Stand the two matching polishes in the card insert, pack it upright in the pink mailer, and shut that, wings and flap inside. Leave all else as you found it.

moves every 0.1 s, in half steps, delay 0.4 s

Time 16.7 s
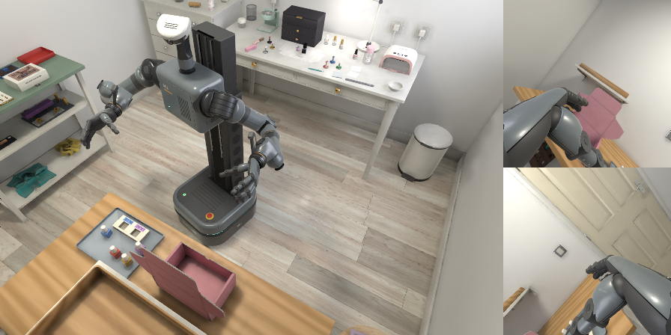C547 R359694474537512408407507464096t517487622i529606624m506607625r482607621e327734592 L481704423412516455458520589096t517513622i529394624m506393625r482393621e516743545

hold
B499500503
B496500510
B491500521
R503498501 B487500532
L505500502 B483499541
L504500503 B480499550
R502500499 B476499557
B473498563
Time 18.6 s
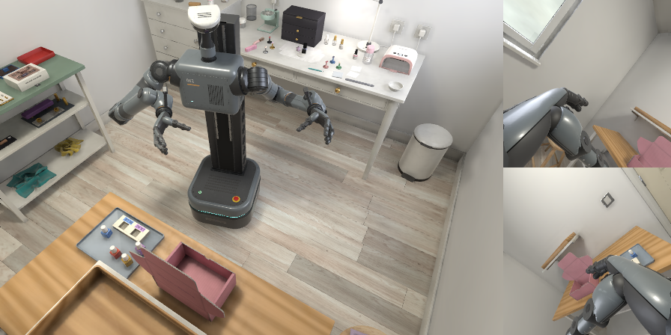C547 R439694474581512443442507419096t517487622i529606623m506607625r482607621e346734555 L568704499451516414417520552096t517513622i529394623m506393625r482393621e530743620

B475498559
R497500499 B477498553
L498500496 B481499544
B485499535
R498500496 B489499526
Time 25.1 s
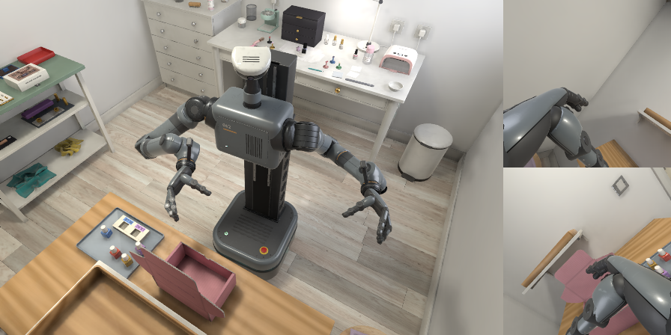C547 R454694397561512422421507439096t517487622i529606623m506607625r482607621e389734501 L585704383428516432435520573096t517513622i529394623m506393625r482393621e584743510

Rm500492500r500498500
Rm500470495r502475501
Rm500447475r505446485
Ri500499500m500449455r504442459
Rm500471458r502463447
Rr500487466
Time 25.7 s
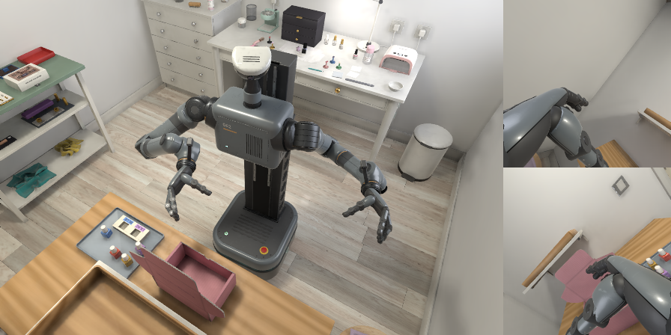C547 R454694397562512422421507439096t517487622i529606623m506601625r482604621e389734501 L586704384429516432435520573096t517513622i529394623m506393625r482393621e584743510

Rr500498488
Rr500500495
R498502501t500503501i499492501 L496500497t500497501i500503501m500503500r500503500
R487510502504504500500t500508502i499486502 L484498490501506497500t500492502i499508501m500509500r501509500
R473520504510508502500t500512502i499485501 L467496476504512494500t500489501i499511501m500512500r501512500
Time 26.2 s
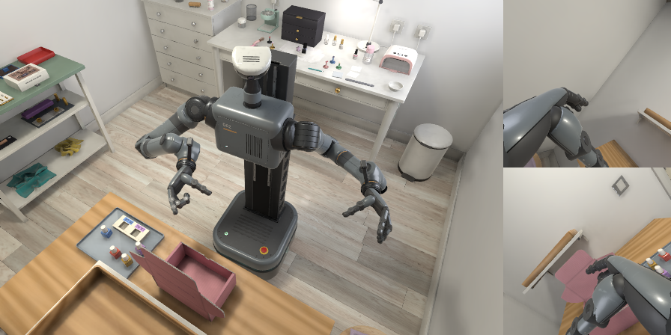C547 R454694397562512422421507439071t517487622i529605624m506544576r487540571e389734501 L585704384428516432435520573096t517513622i529394623m506393625r482393621e584743510

R453536504517512503500t500510501i499487500 L442492457508520489500t500489501i499512500m500512500r501512500
R436552506522516505500t500511500i499489500 L424490441508526485500t500489500i499511500m500512500r501512500
R427558506527520505500t500509500i499488500 L412490435509530482500t500489500i499511500m500512500r501512500
R426560506528522507500t500510500i499489500 L411490434509530482500t500489500i499512500m500512500r501512500
R426560506528522507500t500510500i500495500 L409490434510530484500t500489500i499511500m500512500r501512500
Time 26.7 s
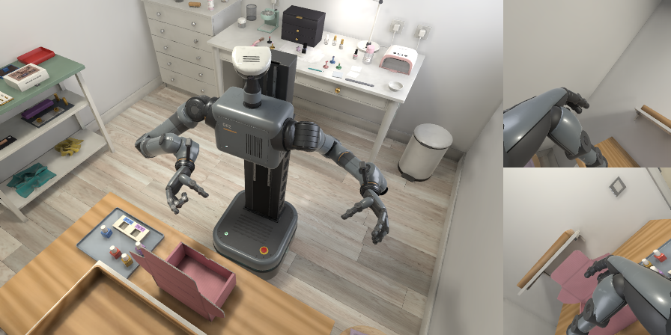C547 R450697398558517420419509442053t517497624i527589625m506544575r487540567e388733505 L580704380425519437440520577082t517503624i528405625m506403625r483404621e593741505

R424560507528520507500t500509500i500497500e494490525 L411490434510528484500t500490500i499506500m500510500r501506500e561442381
R424558507527520505500t500508500i500498500 L411488434509528482500t500491500i500505500m500505500r500505500e547436374
R425560505527522505500t500500499i500495499 L408488433509530482500t500499500i500504500r500503500e529436369
R425560505528522507500t501512498i499484496m500500497r500500498 L408490433509530482500t501487497i499512498m500505499r500503500
R425560505528520507500t500503500i500501500m500500499r500501500 L408490433509530482500t500500499i500501500m500501500
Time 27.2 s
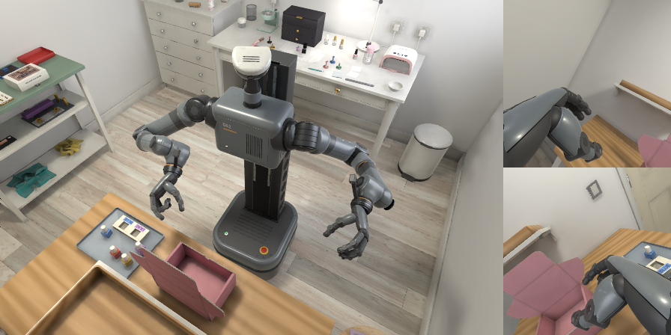C547 R430714399542539418409517462031t517512624i526575625m506544575r487540567e384729514 L556701363415536462467520592048t517486624i526422625m506422625r485423621e613729477

R429556505527520505500t500509499i500496499r500500499 L408490433510528484500t500488498i500506499m500504499
R438548505522518505500t499498501i501508502m500500501r500500501 L411490434510528484500t499504501i500496500m500499500
R460532504515512504500m500500501 L424490443507524486500i500497500e464426400
R478518501510506502500 L438492452506520488500e463438422
R487510502505504502500t500498500i500502500 L444492456506518490500e453466425
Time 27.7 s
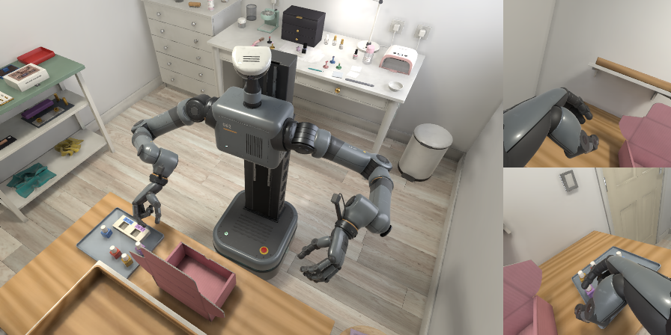C547 R409731401524561424403519484018t517522623i525567624m506544574r487541566e383726517 L531699347415552491498514599031t517477623i526430624m506428624r485427621e615711441

R492506502 L443490454505518491500e440494420
L438492452504518489500e421520413
L438494458506518488500e416524420
L450496468505514491500
L466496480502510495500
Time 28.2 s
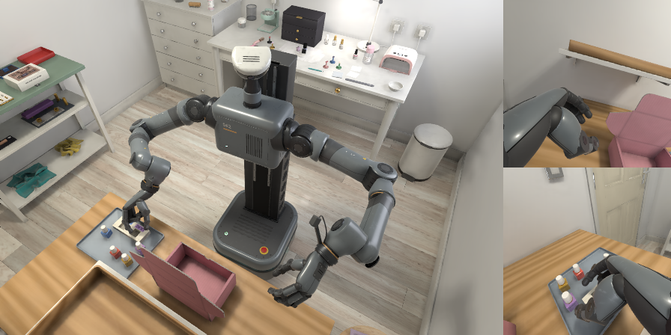C547 R401738402517569430402517494022t517520624i526573625m506544575r487540567e382725516 L513697333423562513520506598035t517479623i526428624m506428624r485427621e602699417

L486496493
L497498499500500500500
hold
hold
R501506493
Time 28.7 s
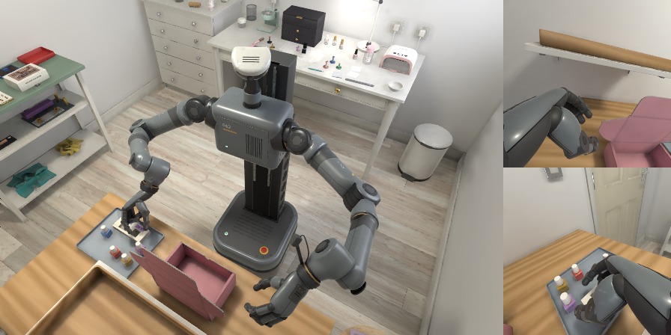C547 R400738402516569430402517494022t517519624i526573625m506544575r487540567e382725516 L501696325430567525534500594035t517479623i526427624m506428624r485427621e587702404

R502510481499500498500
R504518467
R506526457501500497500
R505520460
R505510469
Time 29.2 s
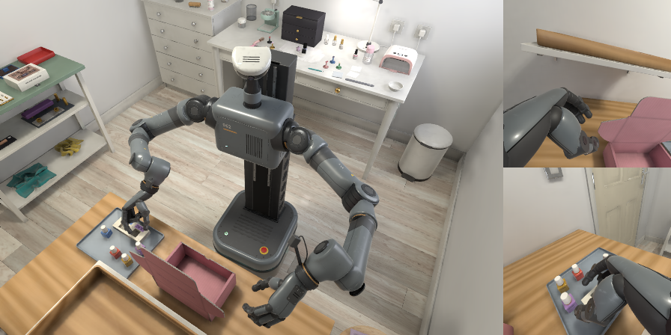C547 R400739401517569430402518494022t517519624i526573625m506544575r487540567e383726514 L501696325430567525533500594035t517479623i526427624m506428624r485427621e587702404

R504502480
R504502489
R502500495
hold
hold
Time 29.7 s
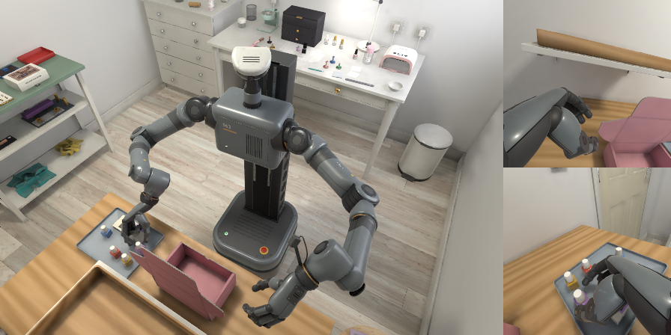C547 R402744391518569430402519494022t517519624i526573625m506544575r487540567e385729506 L501696325430567525533500594035t517479623i526427624m506428624r485427621e587702404

hold
Rt500506500i500495500
hold
Rt500506500i500495500
Rt500505500i500495500
Rt500504500i500495500
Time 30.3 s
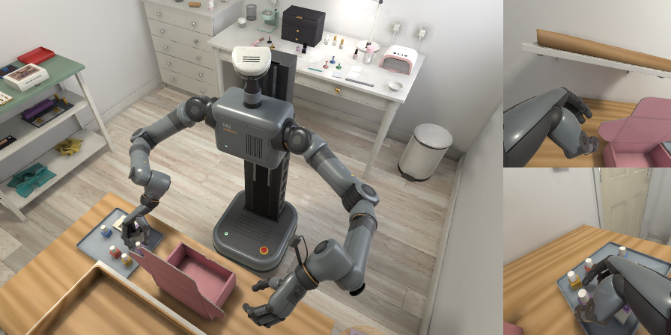C547 R402744390518569430402519494021t517521624i526572625m506544575r487540567e385729505 L501696325430567525533500594035t517479623i526427624m506428624r485427621e587702404

Rt500504500i500495500
Rt500505500i500495500
Rt500505500i500495500
Rt500503500i500495500
Rt501503499i500497499
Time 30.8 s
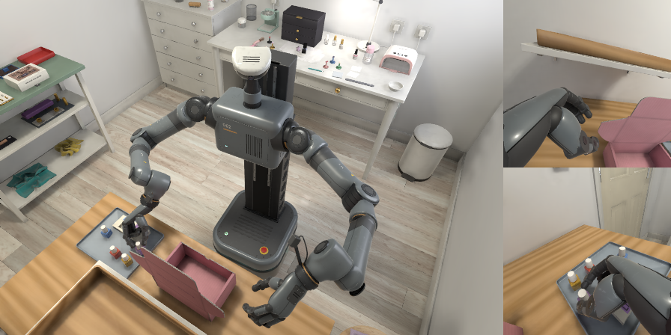C547 R402744390518569430402519494008t517529624i525563625m506544575r487540567e385729505 L501696325430567525533500594035t517479623i526427624m506428624r485427621e587702404

Rt501507497i500494497m500500498r500500498
Rt501512496i499490496m500500497r500500497
R500496500t501511497m500500497
R500488500m500500497r500500497
R499474503m500500497r500500497
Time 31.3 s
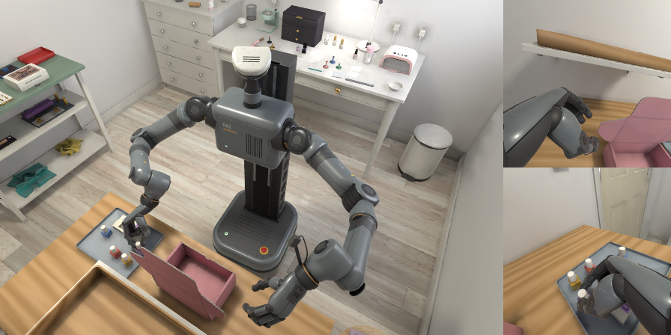C547 R402744390518569430402519494004t517532623i525560625m506544574r487540566e385729505 L501696325430567525533500594035t517479623i526427624m506428624r485427621e587702404

R497462508m500500497r500500497e496492500
R488462526498496501500e492490526
R472474553500494500500m500500497r500500497e486482564
R464490568500494500500e486478588
R465500567500494500500e491478588
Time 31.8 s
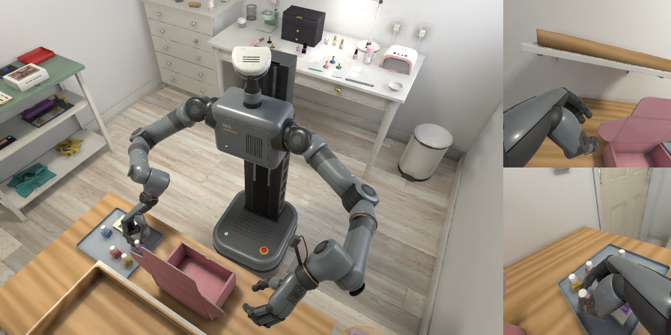C547 R402739391518569430402519494003t516532623i525560625m506544569r487540561e384727505 L501696325430567525533500594035t517479623i526427624m506428624r485427621e587702404

R476506547500494500500t503509498m500500497r500501498
R490508520
R497508504
Rm500501499r500502499
hold
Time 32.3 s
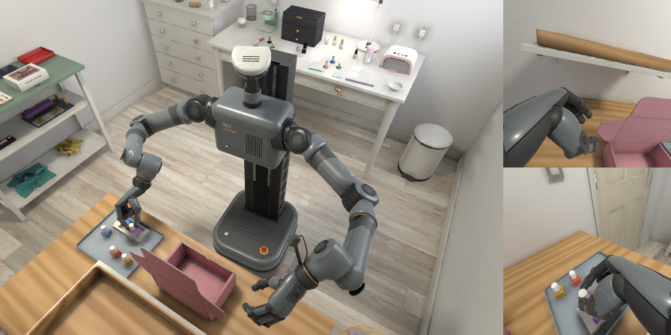C547 R394736406521569431402519489003t516532623i525560625m506544566r487541558e382722524 L501696325430567525533500594035t517479623i526427624m506428624r485427621e587702404

hold
R501502502501502497500
R500506500501504497500
R500510500500506496500
R500512500
R500512500
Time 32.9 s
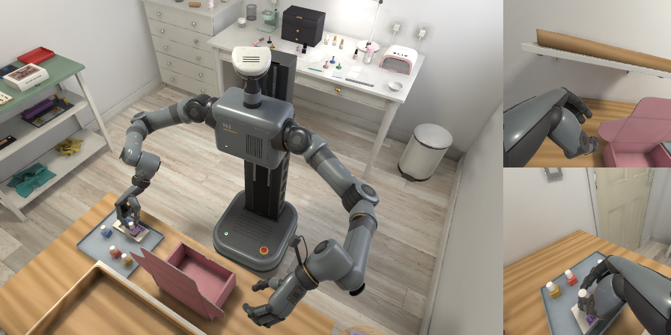C547 R394737406522569431403519489004t516532623i525560625m506545563r486543556e382722525 L501696325430567525533500594035t517479623i526427624m506428624r485427621e587702404

R500510500
R500510500
R500512500
R500512500
R500512500
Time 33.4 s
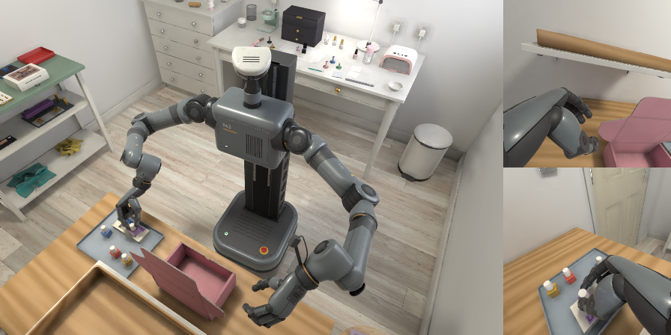C547 R394740406521568430403522491004t516532623i525560625m506545563r486543556e382724525 L501696325430567525533500594035t517479623i526427624m506428624r485427621e587702404

R500512500
R500510500
R500498500
R500498500
hold
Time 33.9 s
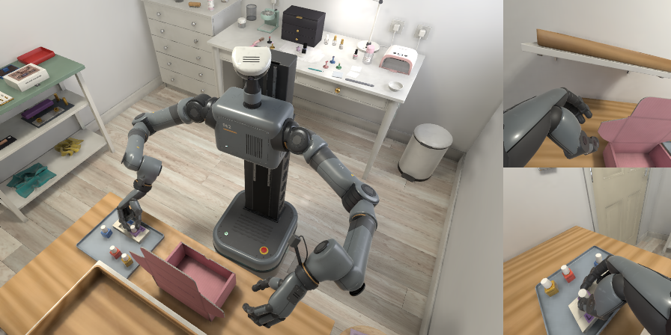C547 R394743406521568430403521491004t517532624i525560625m506545563r486543556e383724525 L501696325430567525533500594035t517479623i526427624m506428624r485427621e587702404

hold
hold
hold
Rt502507498i500493498
R498498501t501502499i500498499
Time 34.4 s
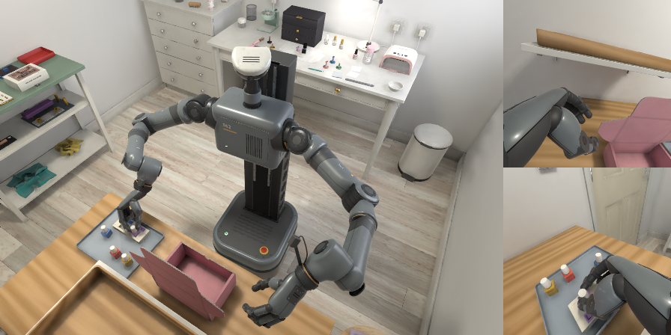C547 R394743406521568430403522491004t517532624i525560625m506545563r486543556e383724525 L501696325430567525533500594035t517479623i526427624m506428624r485427621e587702404

R499494503t500499500i500501500
R500492504t500499500i500501500
R499484507t500498500i500502500
R492474511t500498500i500502500
R470460516500498500500t500494500i500506500m500499502r500499502
R446454521501496502500t500490500i501510500m500499506r500498506
R424474527501496502500m500498507r500497506e501474548
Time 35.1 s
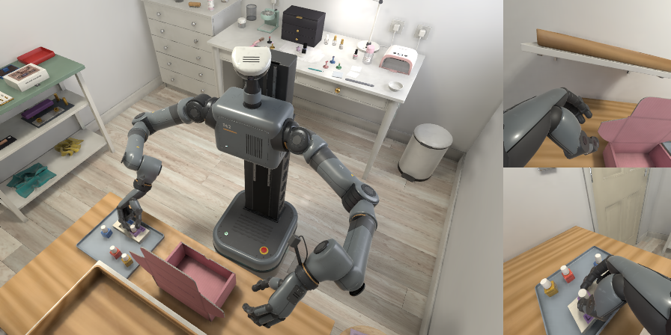C547 R394742407521568430403522492007t516530624i525562625m506545563r486543556e382723526 L501696325430567525533500594035t517479623i526427624m506428624r485427621e587702404

R410502529499494503500m500499507r500498506e510488555
R405522529499494503500i500502500m500500505r500499505e514494553
R413528528499494503500m500501504e513498542
R439522520
R462514513
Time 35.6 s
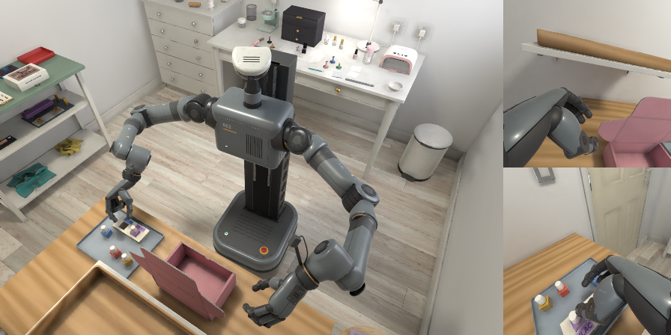C547 R381734412522569431403521489021t516520624i526572625m506543570r487540562e382717536 L501696325430567525533500594035t517479623i526427624m506428624r485427621e587702404

R483506506
Rr500500501
hold
R500500500
R499500498
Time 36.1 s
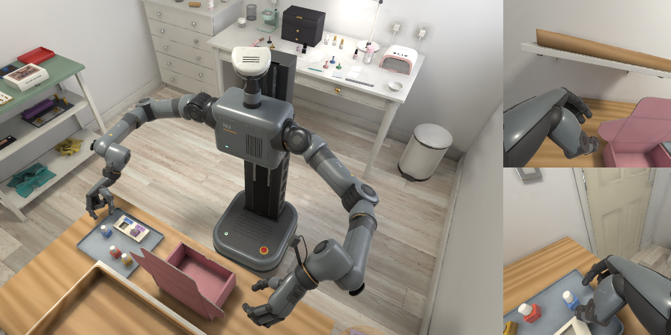C547 R363739418524569431403519486023t516519624i526573625m506544575r487540566e384716542 L501696325430567525533500594035t517479623i526427624m506428624r485427621e587702404

R501504493
R503510483
R506518471498500501500
R510524460
R509518463
R509508472
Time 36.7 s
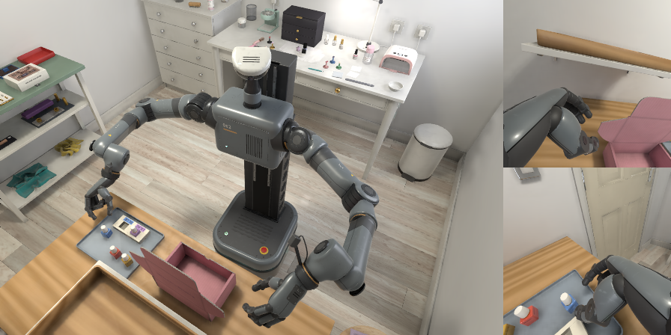C547 R363740416524569431403519486023t516519624i526573625m506544575r487540567e384717541 L501696325430567525533500594035t517479623i526427624m506428624r485427621e587702404

R507502481
R504502489
hold
hold
hold
